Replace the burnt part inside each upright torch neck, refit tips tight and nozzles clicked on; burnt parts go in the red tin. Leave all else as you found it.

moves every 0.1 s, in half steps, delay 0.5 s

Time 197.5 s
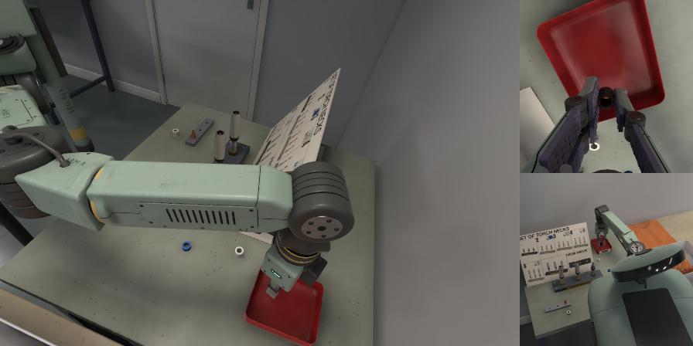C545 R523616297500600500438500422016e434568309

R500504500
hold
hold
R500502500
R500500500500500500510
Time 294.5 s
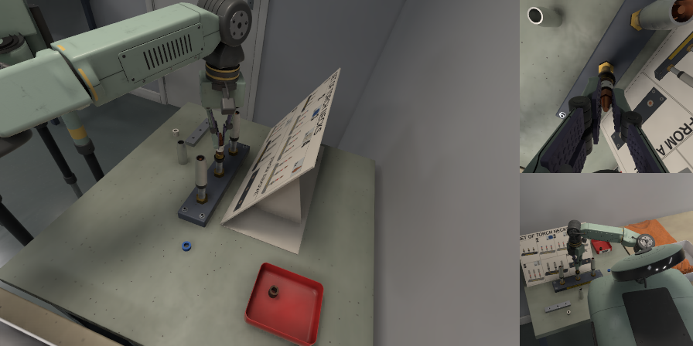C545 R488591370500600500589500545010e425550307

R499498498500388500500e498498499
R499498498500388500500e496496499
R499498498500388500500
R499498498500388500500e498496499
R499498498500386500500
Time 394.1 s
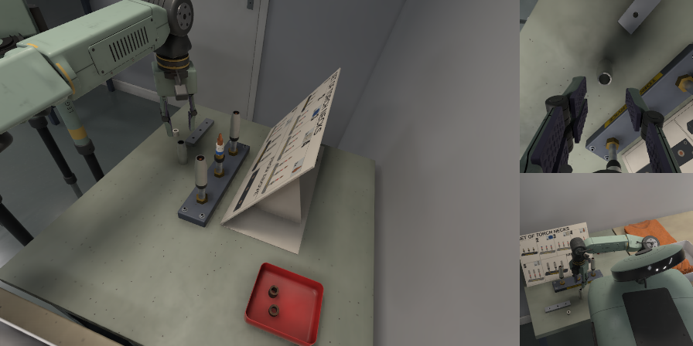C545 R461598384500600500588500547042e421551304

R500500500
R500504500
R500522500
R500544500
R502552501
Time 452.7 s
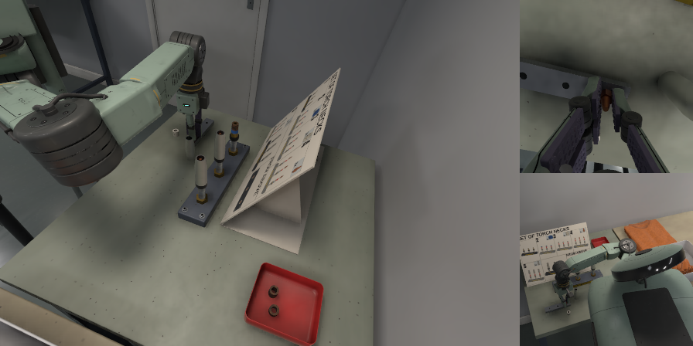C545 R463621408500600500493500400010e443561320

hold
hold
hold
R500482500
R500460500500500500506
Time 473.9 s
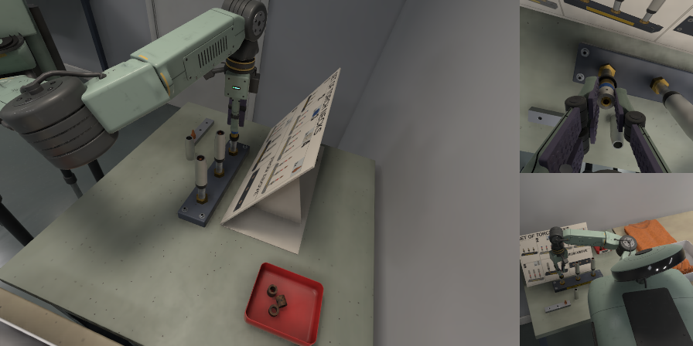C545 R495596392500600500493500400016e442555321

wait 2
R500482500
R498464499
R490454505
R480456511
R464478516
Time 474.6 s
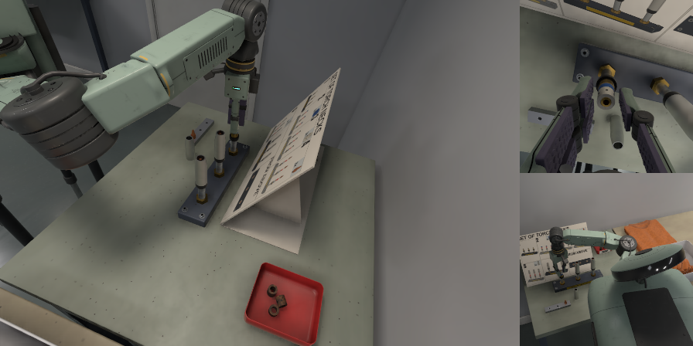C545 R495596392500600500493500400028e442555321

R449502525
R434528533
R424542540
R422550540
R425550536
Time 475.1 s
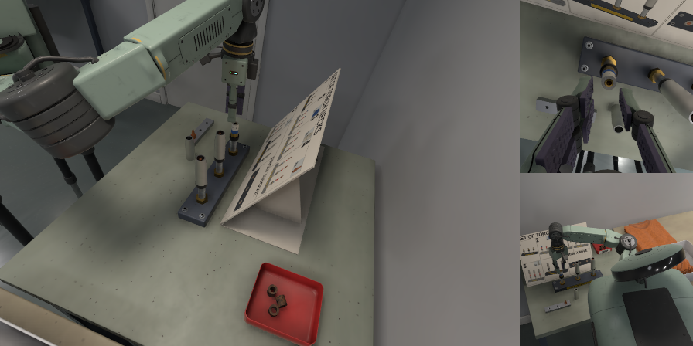C545 R490587395500600500493500400028e441550322

R435550531
R447550526
R463548518
R478542512
R488532507
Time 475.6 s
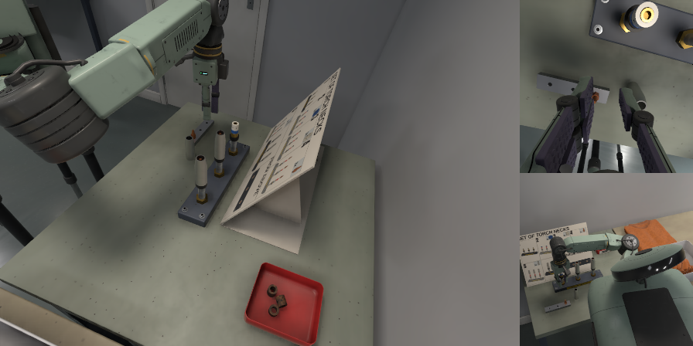C545 R472597403501600500493500400028e440552320

R493524502
hold
R500504500
hold
hold
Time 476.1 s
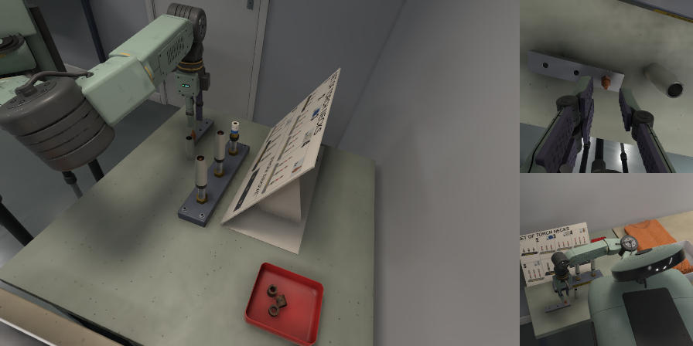C545 R463609408500600500493500400028e442555320

R500516500
R500532500
R501538498
R501532498
R500526500
R500522500
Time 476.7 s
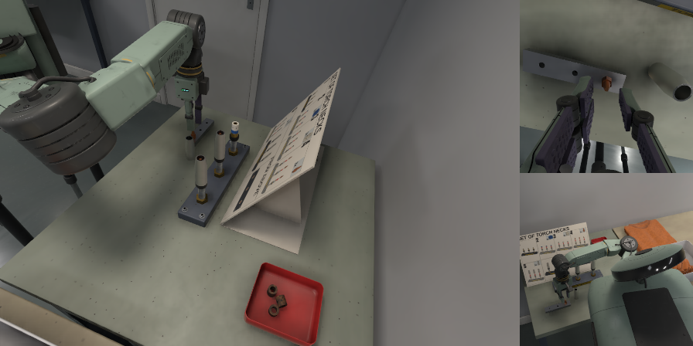C545 R463611408500600500493500400028e442556320

R500518500
R500512500
hold
hold
R500500500500500500472
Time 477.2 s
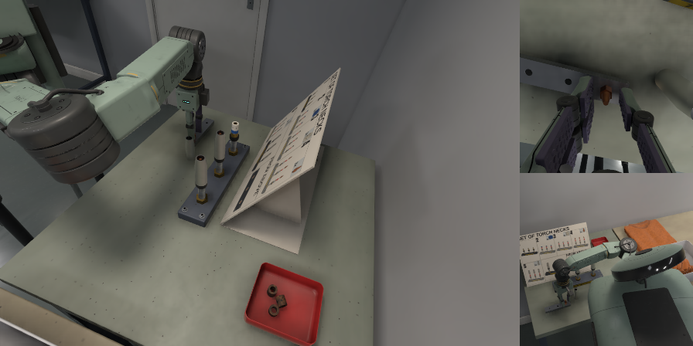C545 R463619408500600500493500400028e443560319

hold
hold
hold
hold
hold
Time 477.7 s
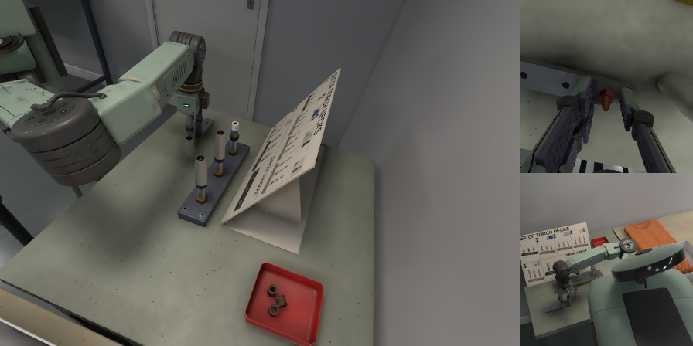C545 R463621408500600500493500400027e443561319

hold
hold
hold
hold
hold
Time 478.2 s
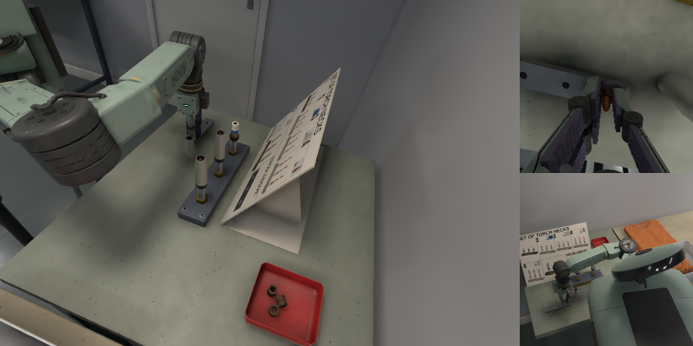C545 R463621408500600500493500400011e443561319

hold
R500486500
R502470499
R512452495
R522438490
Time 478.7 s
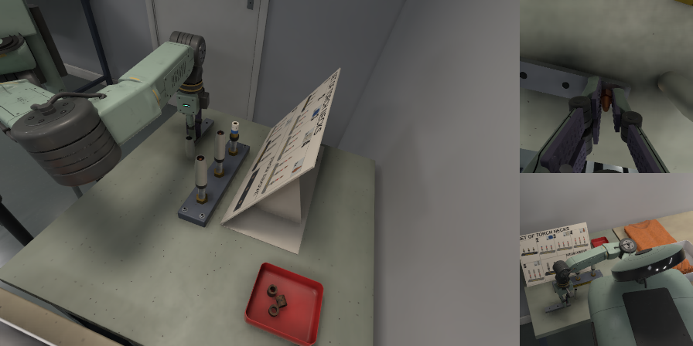C545 R463621408500600500493500400010e443561319

R539428482500490500500
R553422474500478500500
R563422469500466500500
R566422465498462499500
R566424467498472499500
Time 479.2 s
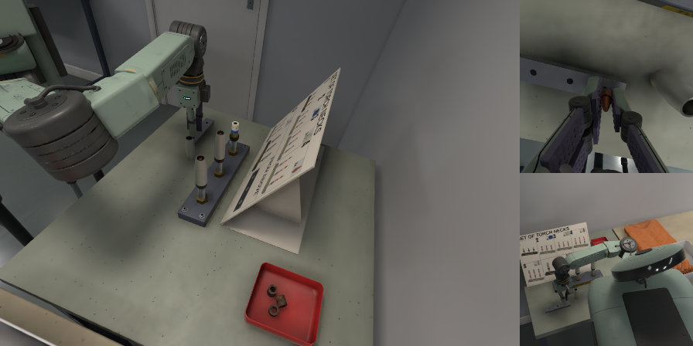C545 R466612407500600500493500400010e442557319

R565428469499486498500
R560438472499480498500
R553448474499464498500
R546466478498454499500
R536488484498454499500
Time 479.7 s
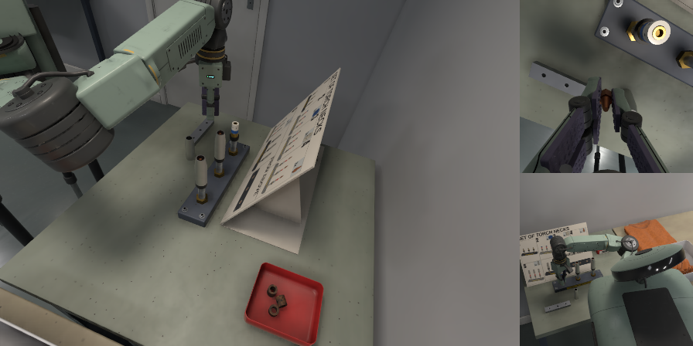C545 R481591399499600501518501402010e441554321

R521506492500464500500
R509514496501472498500
R502512499501484498500
R500506500
hold
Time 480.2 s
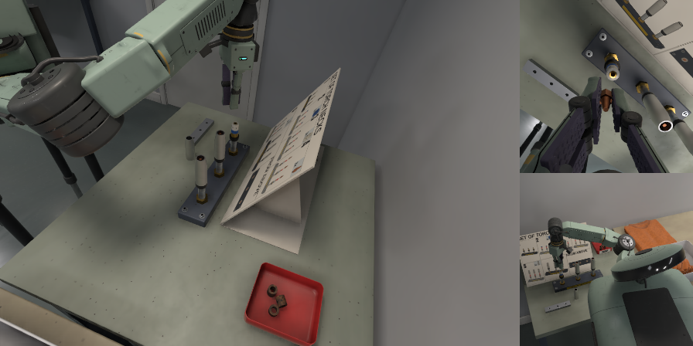C545 R494581392499600500549500413010e444552325

hold
hold
R500508500
R501518498e499500498
R501522498e493496494
R500520500e492492493
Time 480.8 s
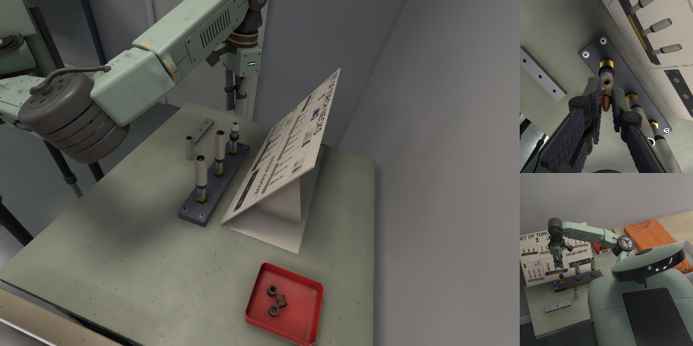C545 R495582392500600500557500418010e445555325

R500518500e493490496
R500514500e493488496
R500510500e496492499
R500506500
R500508500
R501508498
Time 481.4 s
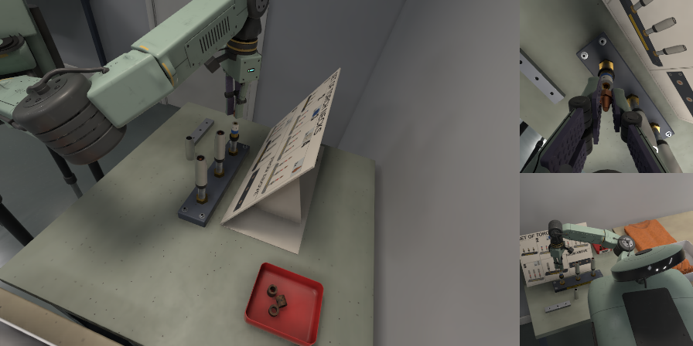C545 R495587392500600500557500418010e443554323

R500508500
R500506500
R500504500
R500502500
hold
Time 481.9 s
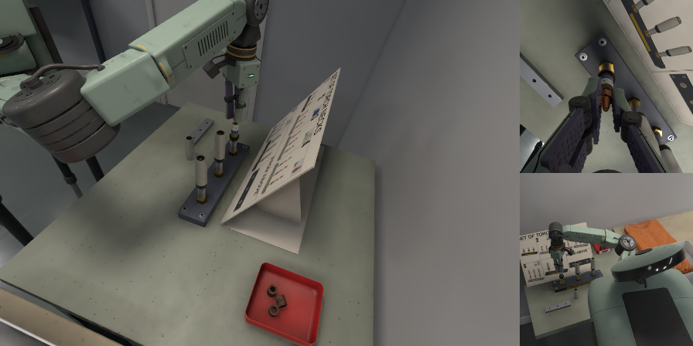C545 R495589392500600500557500418010e443553323

R500502500
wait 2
R500502500500542500500
R500502500500586500500
R500502500500610500500
R500502500500608500500
R502502501500610500500
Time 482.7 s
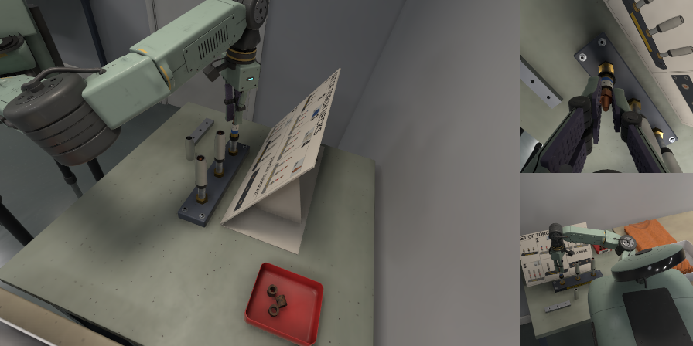C545 R495591392500600500557500418010e443554322

R502502501500610500500e491480504
R502502501500608500500e496492501
R502502501500610500500e498494501
R502502501500608500500e502502501
R502502501500608500500
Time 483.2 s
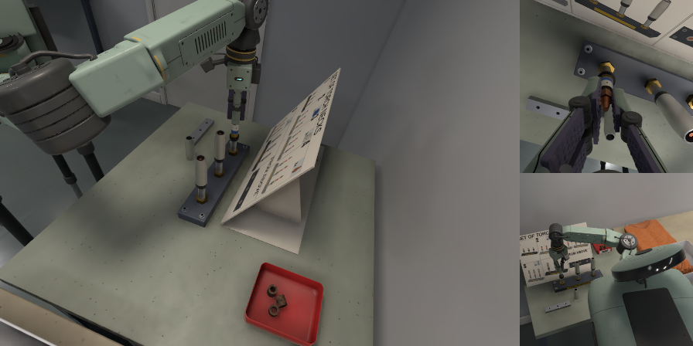C545 R495591392500600500484500401010e439547323

R502502501500612500500e502504499
R502502501500610500500
R502502501500608500500e501504498
R502502499500610500500e500504500
R502502499500608500500e504510499
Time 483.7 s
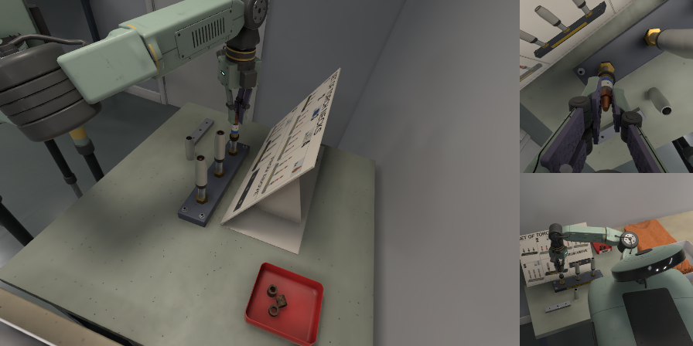C545 R495591392500600500409500458010e439545323

R502504499500610500500e501504498
R502504499500608500500e498496499
R502504499500610500500e501502498
R501504498500610500500
R501504498500608500500e501506498
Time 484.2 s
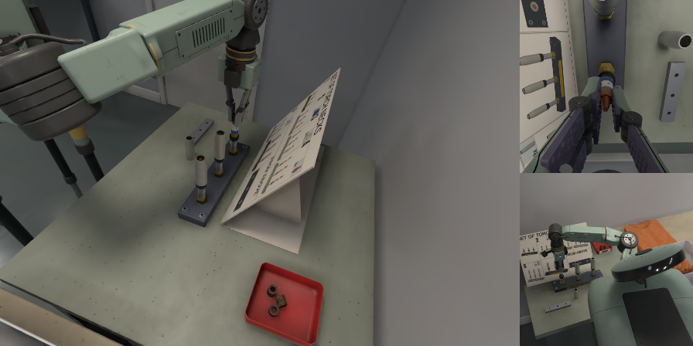C545 R495591392500600500414500551010e439545323

R501504498500610500500e501504498
R501504498500612500500e505514497
R501504498500610500500e499500498
R500504500500610500500e501504498
R500504500500610500500e499500498
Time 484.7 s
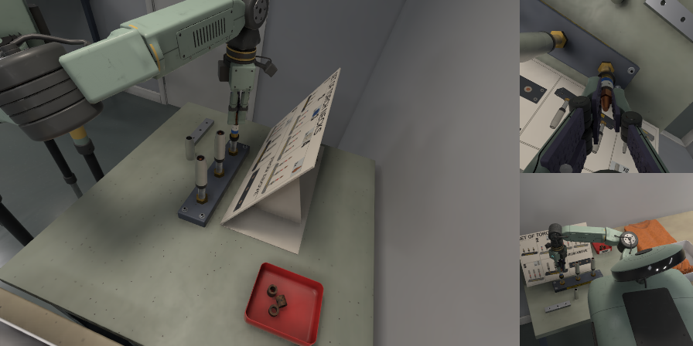C545 R495591392500600500493500600010e439544323

R500504500500610500500e498498499
R498504499500608500500e501504498
R498504499500604500500
R498504499500564500500
R498504499500528500500
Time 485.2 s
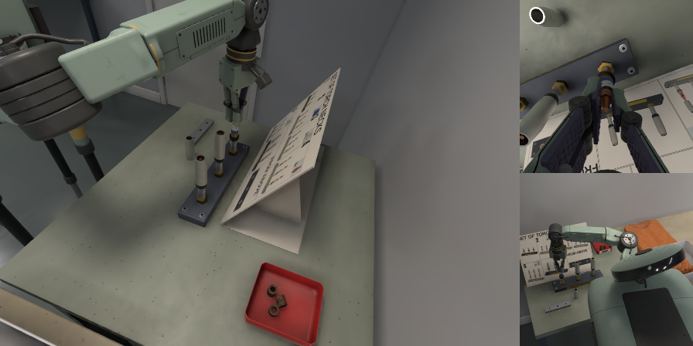C545 R495591392500600500580500561010e439545323

hold
hold
R500504500500498500510
hold
hold
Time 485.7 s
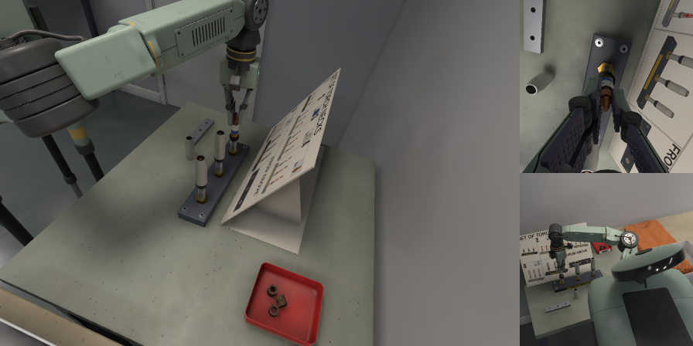C545 R495591392500600500599500488010e438543323

R500502500
R500500500500492500500
R500498500500454500500
R500500500500414500500
R500500500500394500500e518540495
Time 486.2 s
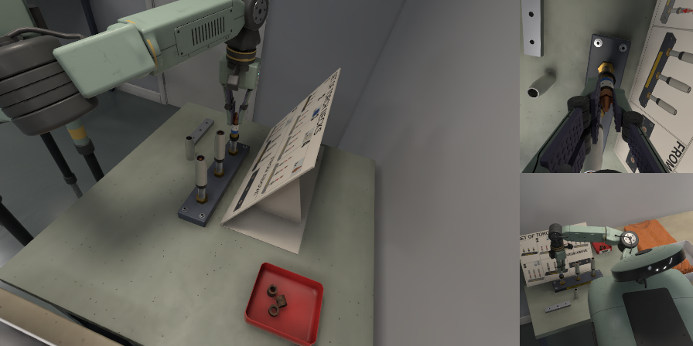C545 R495591392500600500599500487018e438543323

R499500502500386500500
R499500502500384500500
R500500500500386500500
R500500500500386500500e504508501
R500500500500386500500
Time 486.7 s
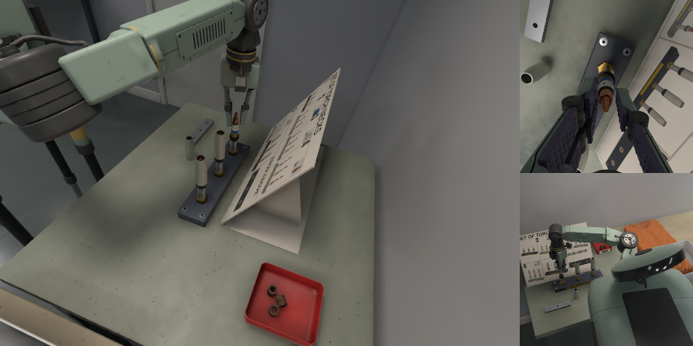C545 R495591392500600500593500536020e440548323

R500498500500386500500e502504501
R500500500500386500500e498496499
R500500500500384500500
R498500499500388500500e500500500
R500500500500386500500e498498499
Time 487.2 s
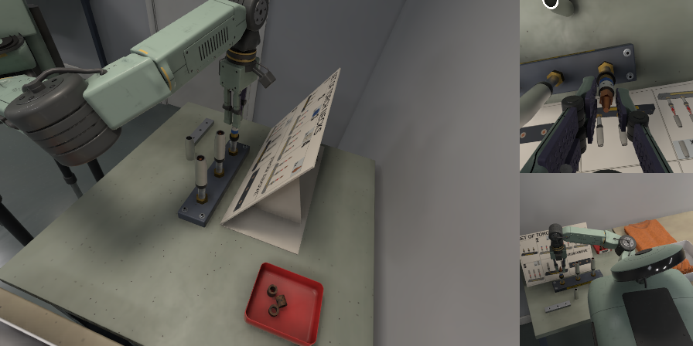C545 R495591392500600500519500598020e443554323

R500500500501388498500
R500500500501386498500e498496499
R500500500500386500500
R500498500500388500500e498494499
R500500500500386500500e498496499
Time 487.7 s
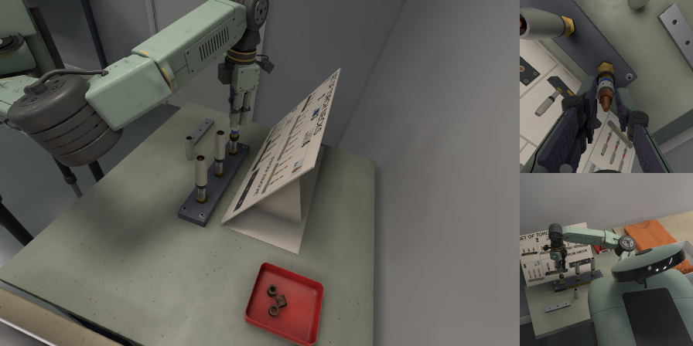C545 R495591392500600500434500575020e443554323

R501500498500388500500
R500500500500386500500e498498499
R500500500500386500500
R500500500500388500500e502502501
R499500502500386500500e498496499
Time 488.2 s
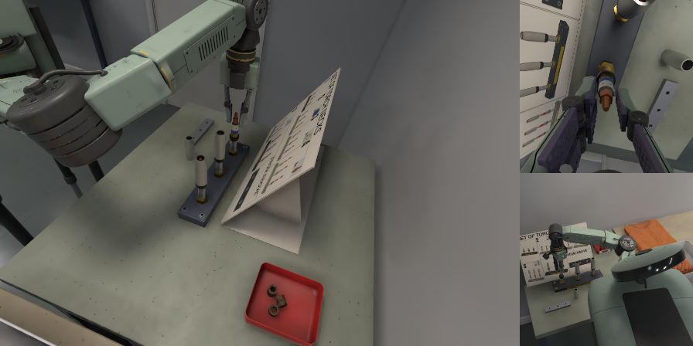C545 R495591392500600500401500485020e443554322

R500500500500386500500
R500500500500384500500e496494499
R500500500500396500500
R500500500501432498500e498496499
hold
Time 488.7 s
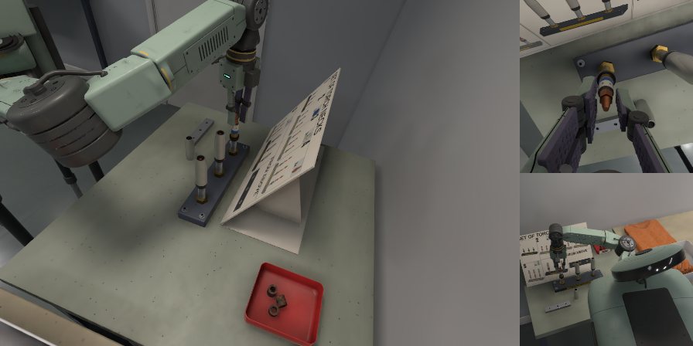C545 R495591392500600500469500405020e443554322

R501500498500496500500
R500500500500500500479
hold
R500500500
hold
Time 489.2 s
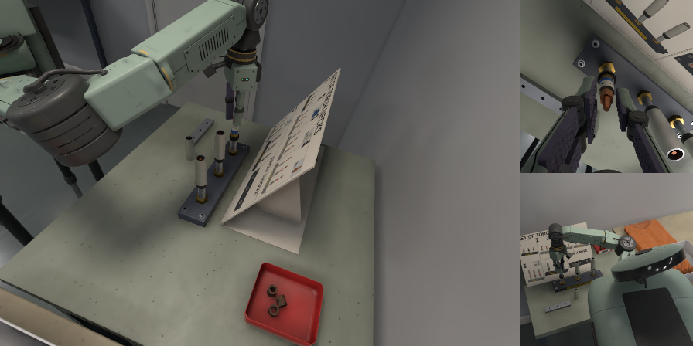C545 R495591392500600500539500408021e443554322

hold
hold
hold
hold
R500498500500508500500
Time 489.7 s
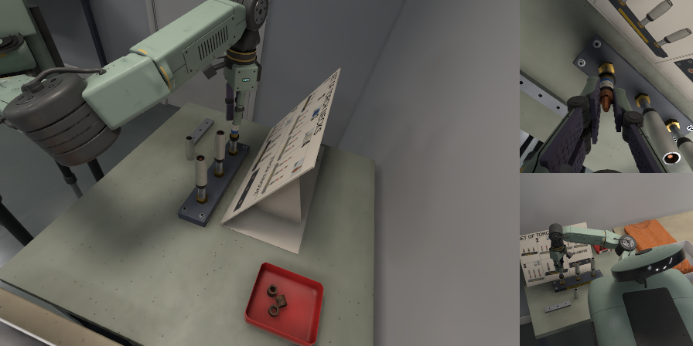C545 R495591392500600500539500408012e443554322

R499498502500546500500
R499498502500586500500
R499498502500606500500
R500498500500614500500
R500498500500614500500
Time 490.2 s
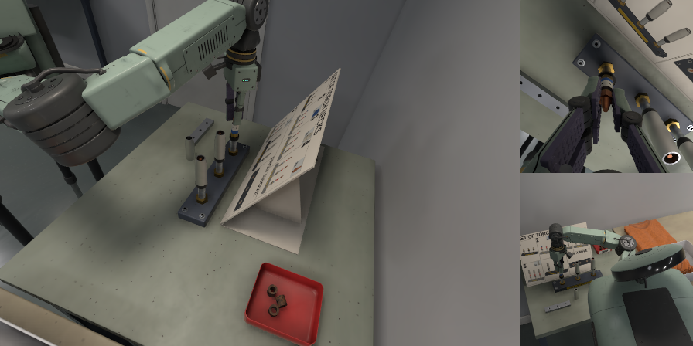C545 R495591392500600500538500408011e443554322

R500498500500612500500e491480504
R500498500500614500500e495490503
R502498501502616501500e502502501
R502498501500612500500e502500501
R502498501500614500500e504504501
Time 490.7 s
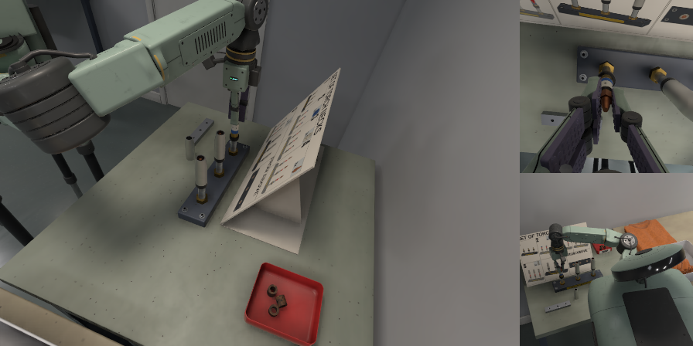C545 R495591392500600500459500409010e439546323

R502498501500614500500e500502500
R502498501500614500500e498494501
R502498501500614500500e500498500
R502498501500614500500e500498500
R500498500500614500500e502506499
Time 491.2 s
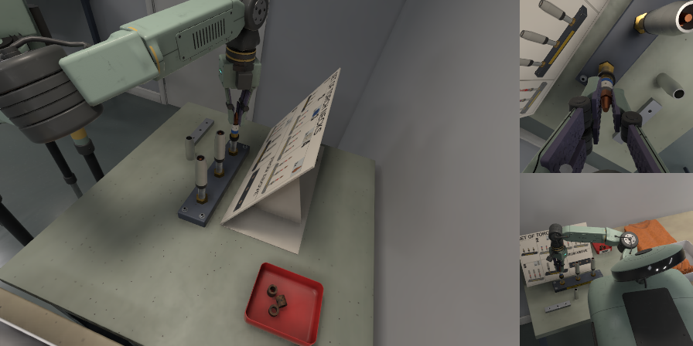C545 R495591392500600500401500486010e439546323

R500498500500614500500
R500498500500616500500e500502500
R501498498500614500500e499498502
R501498498500614500500e504508499
R500498500500614500500e498496499
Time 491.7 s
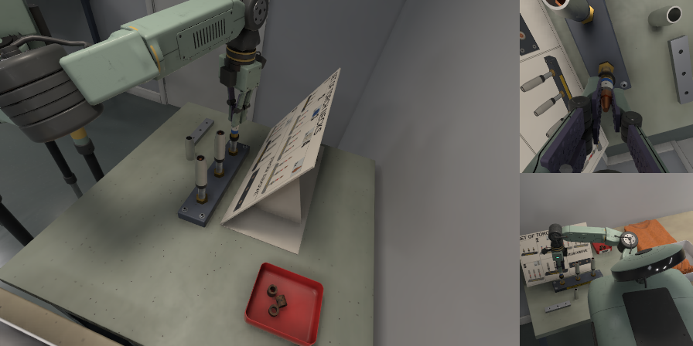C545 R495591392500600500436500577010e439545323

R500498500500616500500e500500500
R500498500500616500500e498496501
R500498500500614500500e502504501
R500498500500614500500e500500500
R500498500500612500500
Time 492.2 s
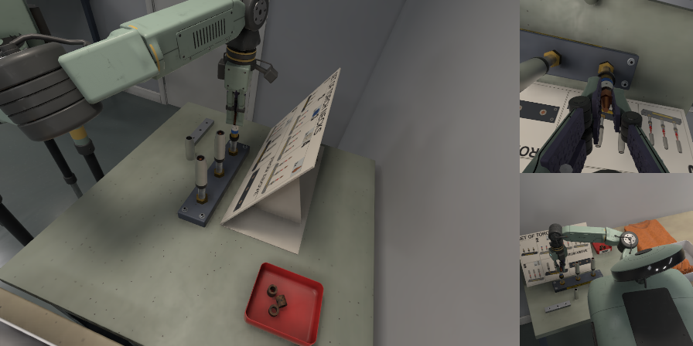C545 R495591392500600500531500595010e439545323

R498498499500606500500
R498498499500570500500
R498498499500530500500
hold
hold
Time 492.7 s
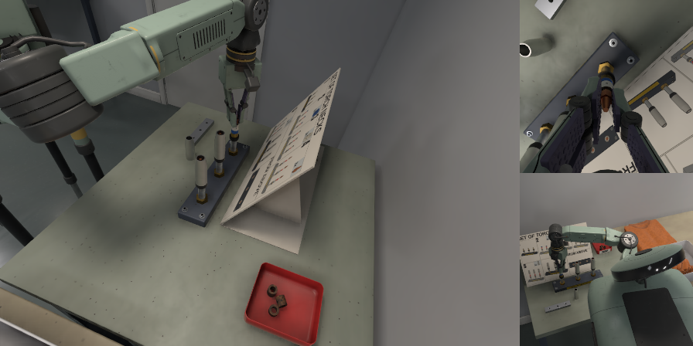C545 R495591392500600500599500514010e438544323

R500498500500498500510
hold
hold
R500500500
R500502500500494500500
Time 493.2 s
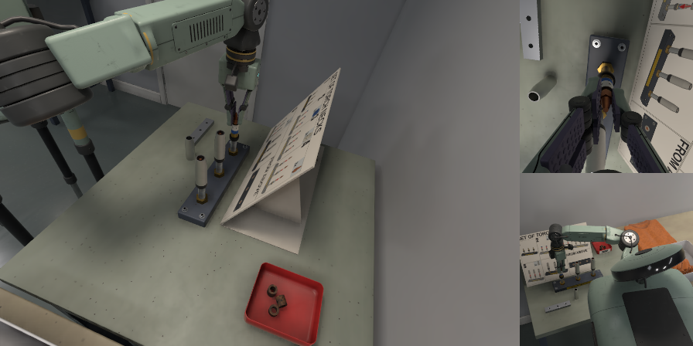C545 R495591392500600500598500482010e437541324

R500500500500456500500
R500500500500414500500e517536492
R500500500500390500500
R500502500500388500500
R500500500500386500500
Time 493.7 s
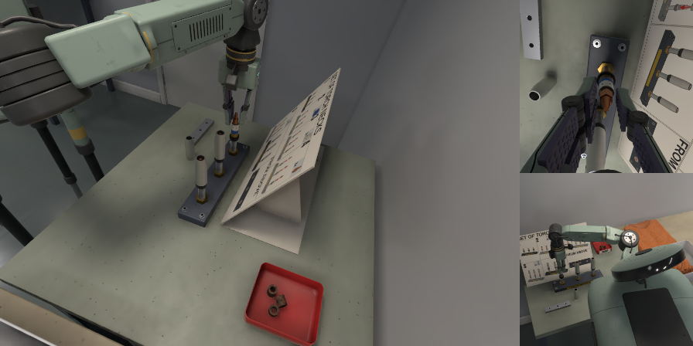C545 R495591392500600500599500483021e437541324

R500500500500388500500
R500500500498388499500
R499500502500388500500e508518500
R500500500500386500500e504508501
R500500500500388500500
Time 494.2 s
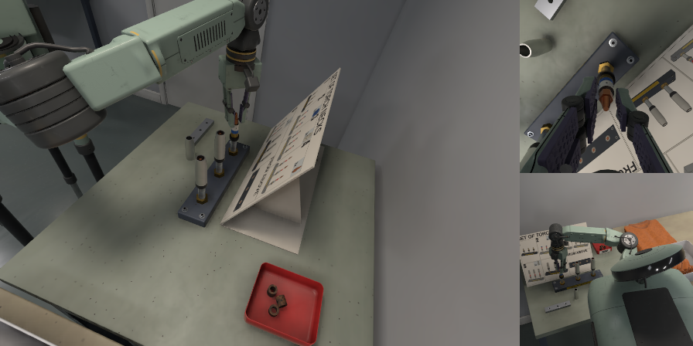C545 R495591392500600500581500559021e441550322

R500500500500386500500e498496499
R500500500500386500500
R500500500500388500500e502504501
R499500502500386500500e498498499
R500500500501386498500
